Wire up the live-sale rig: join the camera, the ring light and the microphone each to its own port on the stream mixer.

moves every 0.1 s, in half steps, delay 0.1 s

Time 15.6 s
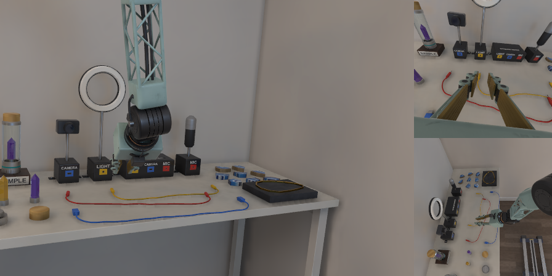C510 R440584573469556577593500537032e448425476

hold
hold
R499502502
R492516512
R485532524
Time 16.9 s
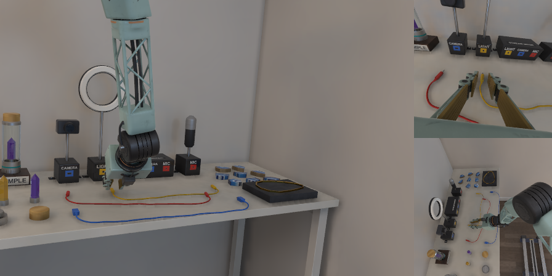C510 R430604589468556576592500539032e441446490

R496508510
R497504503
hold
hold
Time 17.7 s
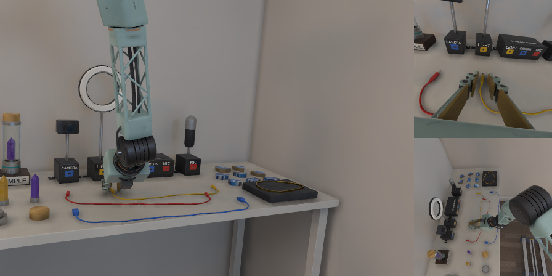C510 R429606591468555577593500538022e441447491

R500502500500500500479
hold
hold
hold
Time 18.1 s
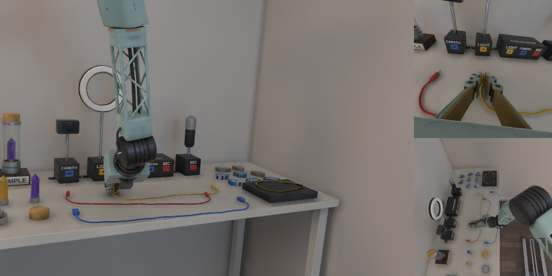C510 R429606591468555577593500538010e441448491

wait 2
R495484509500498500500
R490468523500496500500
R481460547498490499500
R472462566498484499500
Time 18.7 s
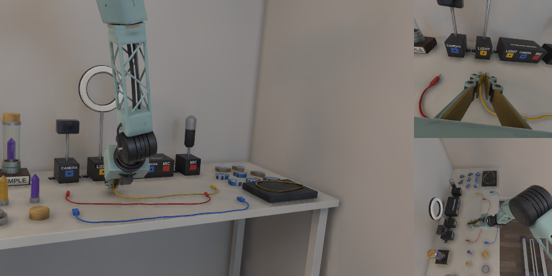C510 R427601595466555576591500541011e439445490

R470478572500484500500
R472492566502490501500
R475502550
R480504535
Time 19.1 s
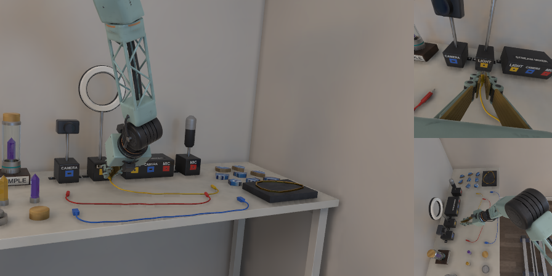C510 R421599609459556572587501549011e435448493

R490500518
R496500507
hold
hold
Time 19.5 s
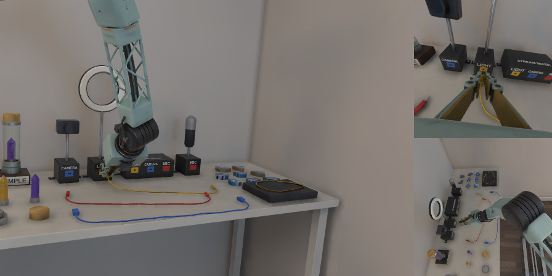C510 R420599611460556573588500548011e433450494

hold
R496500507
R494500516
R490502521
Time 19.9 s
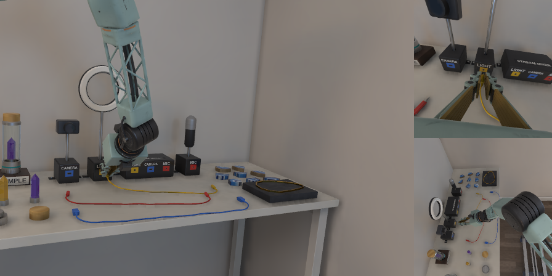C510 R419599613460556573588500548011e433450495

R490500518
R491500516
R494500513
R492500512
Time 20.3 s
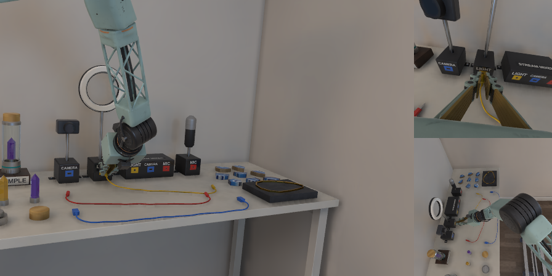C510 R417599616460556572587500548011e431452496

R493498515
R491498519
R491498519
R489498522
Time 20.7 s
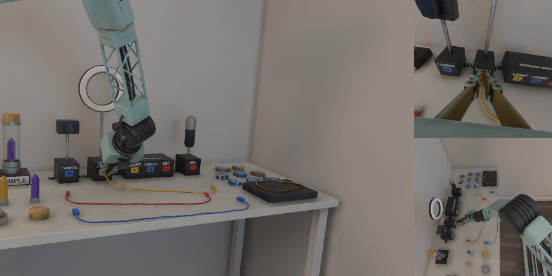C510 R417599617460557572587501548011e430452496

R488498526
hold
hold
hold
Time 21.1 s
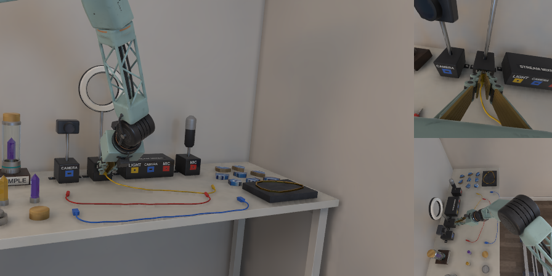C510 R416598618460557572588501548011e429452496

R495502512
R498502506
R500502500
R501502498503500500500
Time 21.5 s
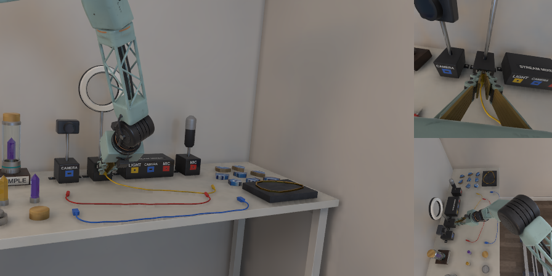C510 R416598618460556573588500548011e429452497

R501502498
hold
hold
R501502498500500500521
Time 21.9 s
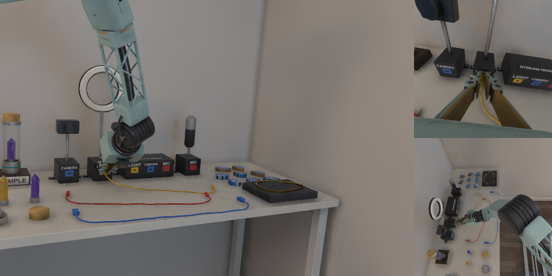C510 R416599618460555573588499548011e430452497

hold
hold
R500500500
hold
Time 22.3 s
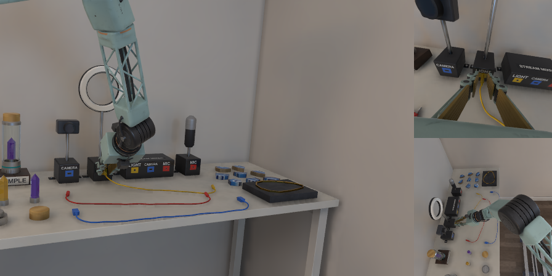C510 R416599618460555573587500549032e430452496

hold
R504492493
R510480482
R523464470500504500500
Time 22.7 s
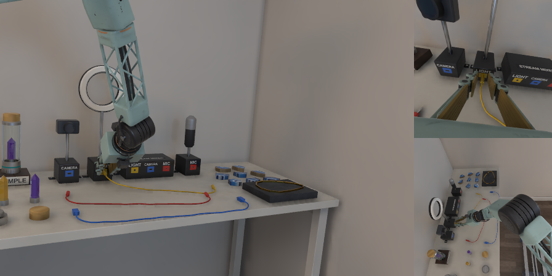C510 R417597617460555573588500548032e430450496

R541454459500506500500
R561458455500510500500
R581470459499514502500
R594488468499518502500
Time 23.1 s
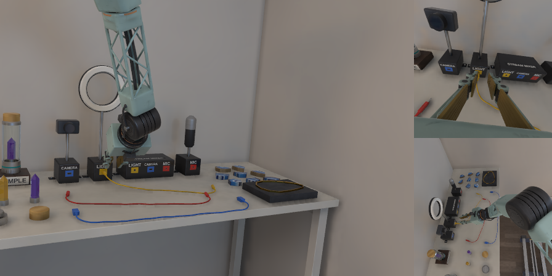C510 R429589608466555576591500541032e436440489

R603496476499520502500
R606506478500522500500
R605508480500522500500
R602508480500522500500
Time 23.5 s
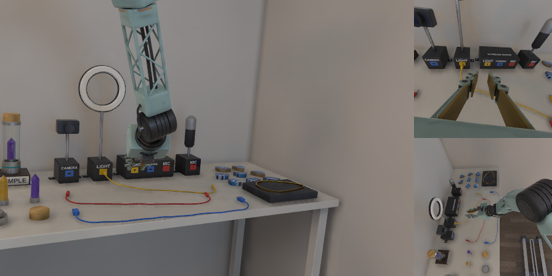C510 R451589603477555580596500527032e446439485

R604506481500522500500
R605506480501518498500
R605506480501512498500
R596506480500508500500
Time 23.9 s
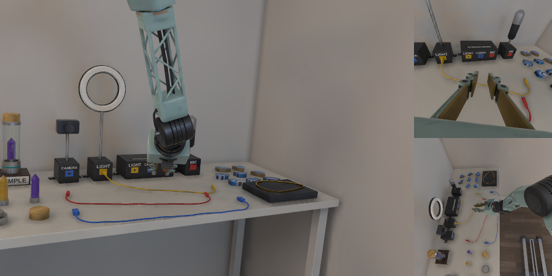C510 R472590599486554583599501516032e456441480

R583504484
R567502487
R552504489
R532504493
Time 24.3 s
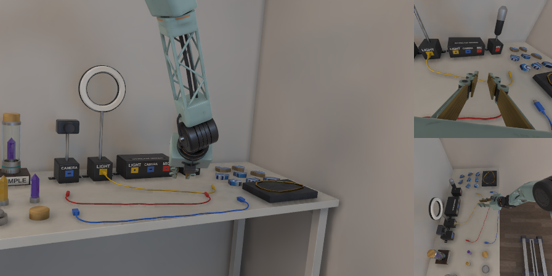C510 R487591596487555583599501515032e465443476

R514502499
hold
hold
hold
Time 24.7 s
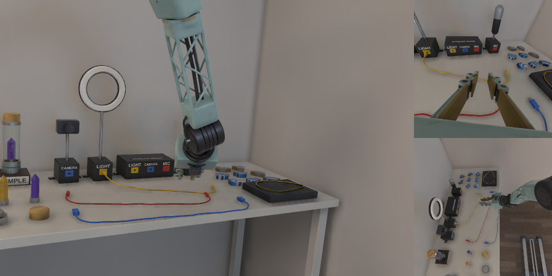C510 R489591596487554583599501514032e466444475

B504500500
B515500500
B530500500
B544500500
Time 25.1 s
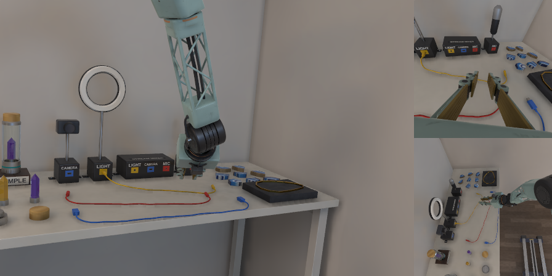C510 R494591598488554583599500514032e470444478

B552500500
B552500500
B546500501
R498498499 B534500501
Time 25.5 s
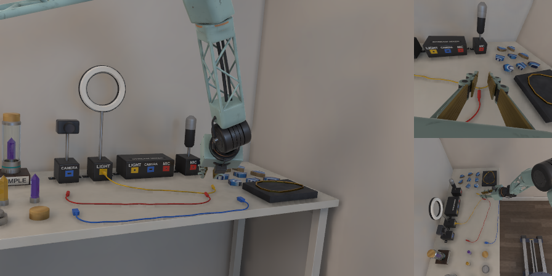C510 R512592609488555583599501514032e489444489

R498498499 B518500500
hold
hold
hold
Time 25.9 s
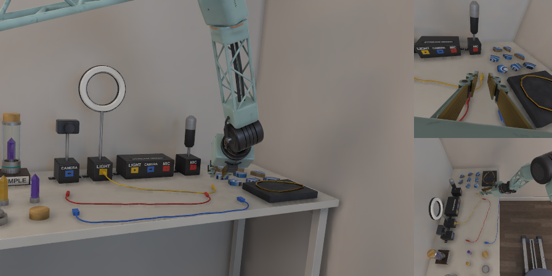C510 R516591611487555583599501515032e493444491

hold
hold
R498514511
R496530526500498500500
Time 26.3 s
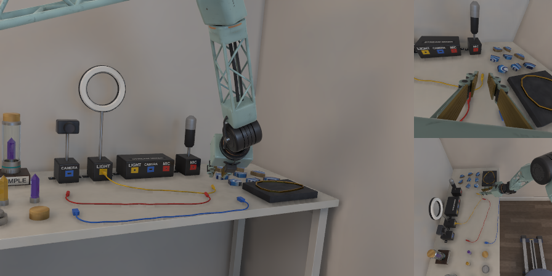C510 R516592611488554583599501514032e493445491

R496546539
R497548543501498498500
R496546541
R497540537
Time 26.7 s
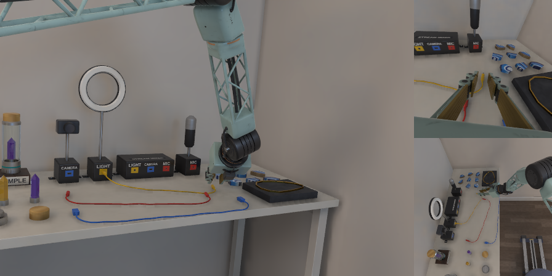C510 R515602620486555582599501517032e492457496

R498526527
R497518519
R499508510
R500504506
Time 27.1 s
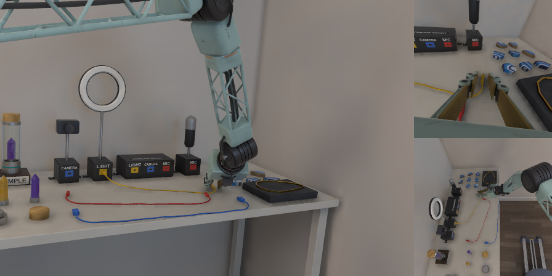C510 R514606624486554583599500516032e491462498

hold
hold
hold
R500502500500500500490
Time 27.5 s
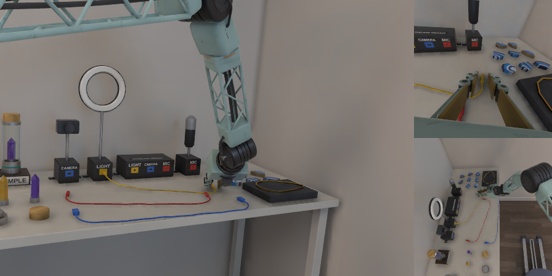C510 R515606624487554583599500516032e491462498

R500502500500500500490
R500502500500500500490
R500502500500500500478
hold
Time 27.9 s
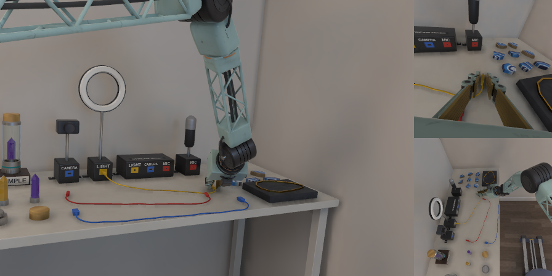C510 R514606624487554583599500516014e491462498

hold
hold
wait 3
R490484499
R480466499500496500500
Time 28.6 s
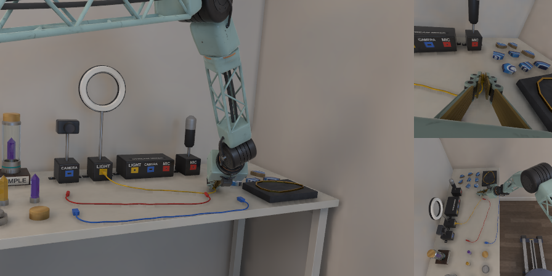C510 R514606624487554583599500516010e491461498

R463450494498486499500
R446446493497474500500
R431458491499464502500
R423472488499462502500
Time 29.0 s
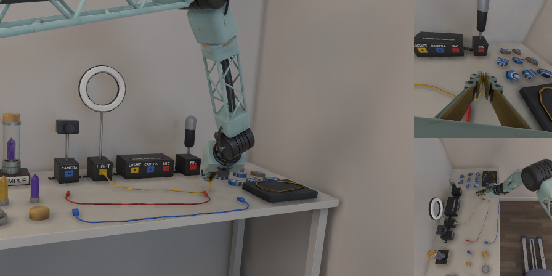C510 R505596623478555581596499527010e488453497

R411488486500466503500
R401496486500472503500
R393502486500482503500
R390504487
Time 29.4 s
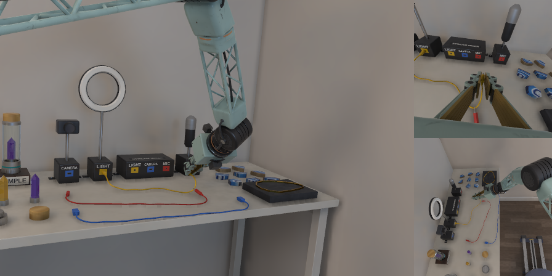C510 R487594620462555575589499546011e483451499

R391504485
R393502486500498500500
R395506496
R398512507
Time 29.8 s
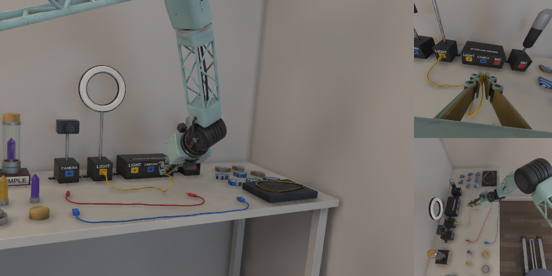C510 R464595618461554574588499547011e471445504

R417516523
R438516531
R463514534
R478512526
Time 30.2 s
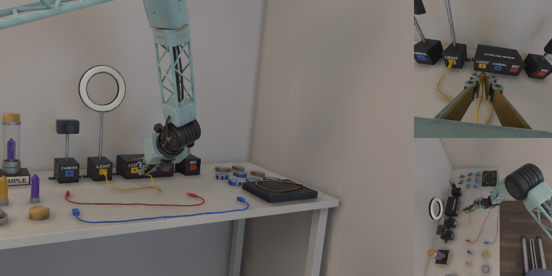C510 R448598623460555574588500548011e461448509

R491506516
R498502506
hold
R500500500
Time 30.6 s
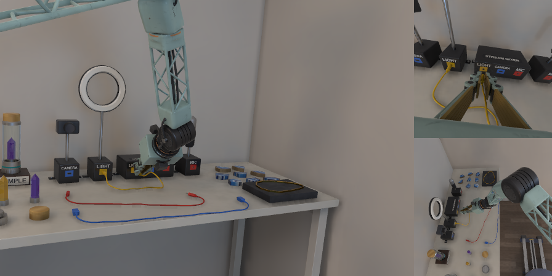C510 R446599626460554574588500548011e460450510

hold
hold
hold
R496500507
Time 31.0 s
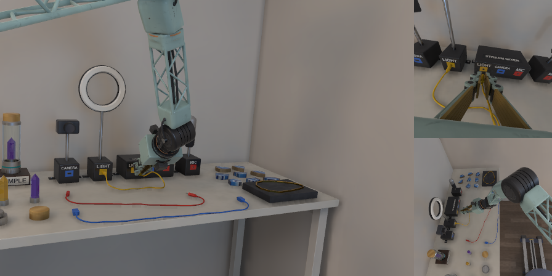C510 R446599626460554574588500548011e460450510

R493500515
R490500518
R490498518
R491498516
